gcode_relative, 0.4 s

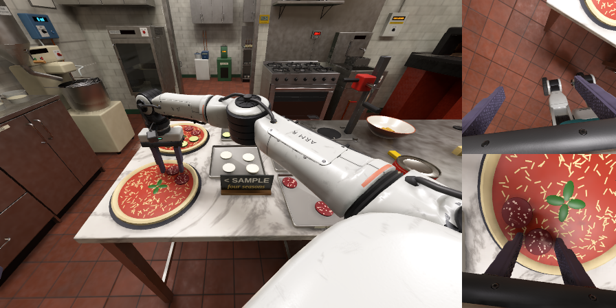R 635 -149 25, 0 0 -100, 58 82 0, 59. L 369 213 211, 0 0 -100, 0 -100 0, 128. Base. Head -37 38. Camera 139 -52 448, 63 -48 -61, -61 -80 0

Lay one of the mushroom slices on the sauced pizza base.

T1 G91 G1 X-8.5 Y-21.0 Z36.2 A0.2 B-0.1 C-3.8 S52.8
